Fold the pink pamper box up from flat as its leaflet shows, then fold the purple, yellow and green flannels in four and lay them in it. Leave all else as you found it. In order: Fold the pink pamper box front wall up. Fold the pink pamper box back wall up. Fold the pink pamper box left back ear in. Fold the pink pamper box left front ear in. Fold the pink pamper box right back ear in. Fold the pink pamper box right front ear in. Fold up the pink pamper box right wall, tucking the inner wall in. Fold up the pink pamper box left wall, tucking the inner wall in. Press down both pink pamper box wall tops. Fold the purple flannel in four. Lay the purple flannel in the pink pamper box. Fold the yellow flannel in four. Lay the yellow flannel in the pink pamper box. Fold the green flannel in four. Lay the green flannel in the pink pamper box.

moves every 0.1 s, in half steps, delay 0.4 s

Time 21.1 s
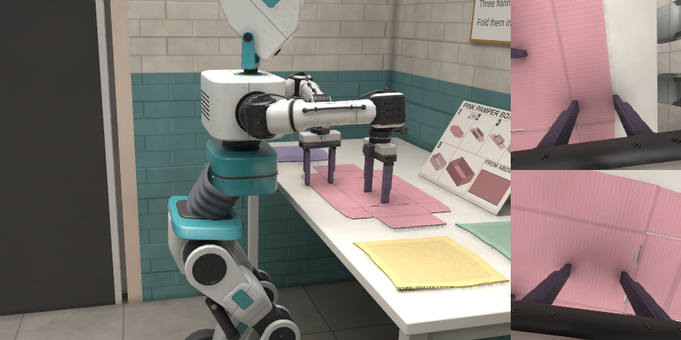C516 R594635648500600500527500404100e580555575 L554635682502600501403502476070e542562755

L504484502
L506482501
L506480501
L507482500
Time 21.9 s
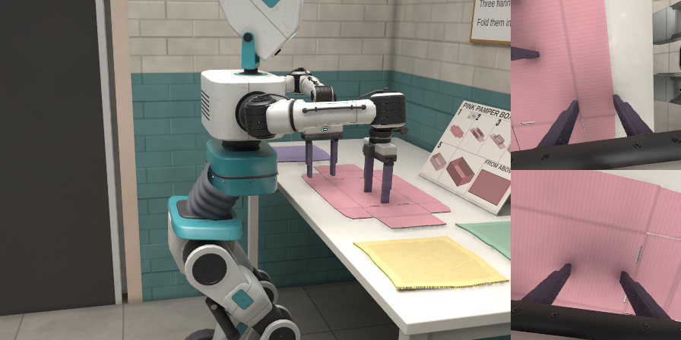C516 R594635648500600500527500404100e580555575 L555628682503600501403503476070e541559756

L494512487500502500500
R500508500 L492516484
L493520481
L496522482
L496522486
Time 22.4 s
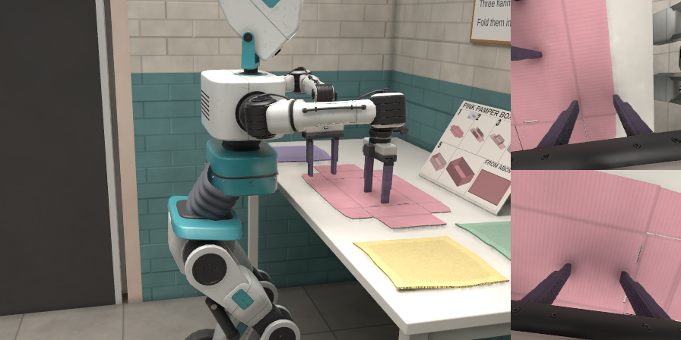C516 R594635648500600500527500404100e580555575 L556627682503600501403503476070e542558755

R500510500 L500522493
L503520498
hold
L503504501
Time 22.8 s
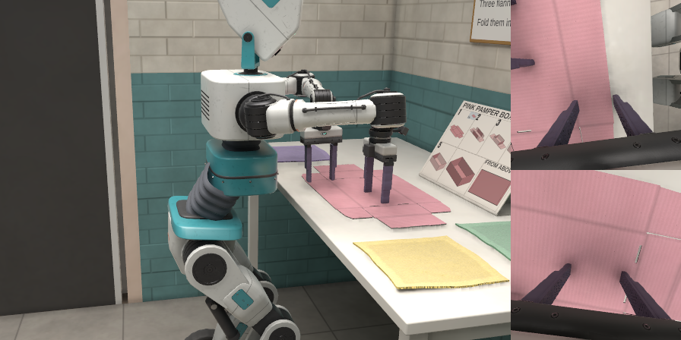C516 R594635648500600500527500404100e580555575 L554631678503600501403503477070e544561752

hold
hold
L503500501500502500497
hold
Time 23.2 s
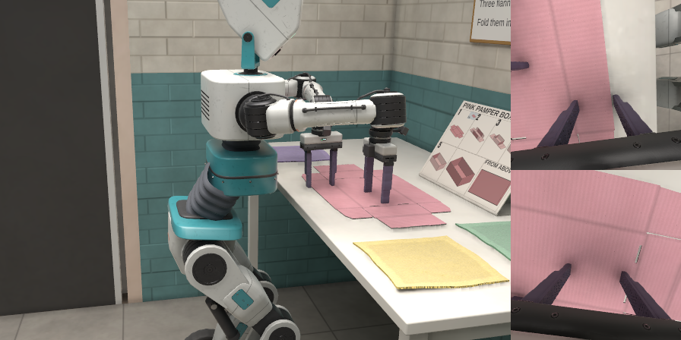C516 R594635648500600500527500404100e580555575 L554635677503600501403503477070e545563751

hold
hold
L500500500500498500497
hold
L502502499500500500497
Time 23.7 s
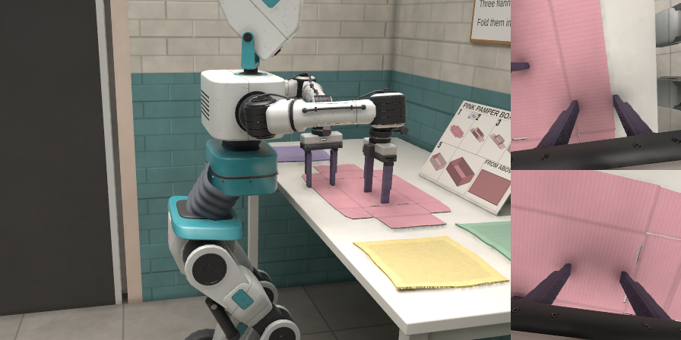C516 R594635648500600500527500404100e580555575 L554635677503600501403503478070e545563751

hold
hold
L503500501500500500497
hold
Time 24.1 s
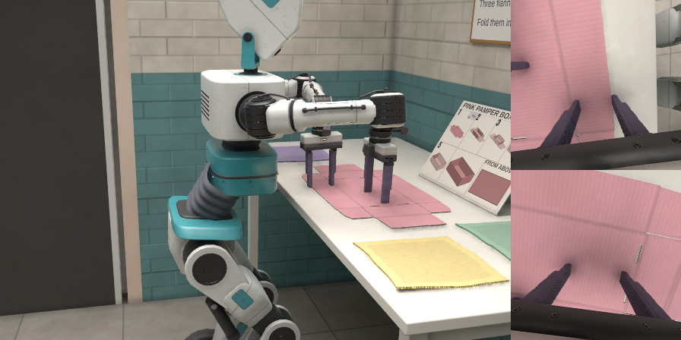C516 R594635648500600500527500404100e580555575 L554635677503600501403503477064e545563751

L503502501499500498497
hold
R497510499 L503502501500500500497
hold
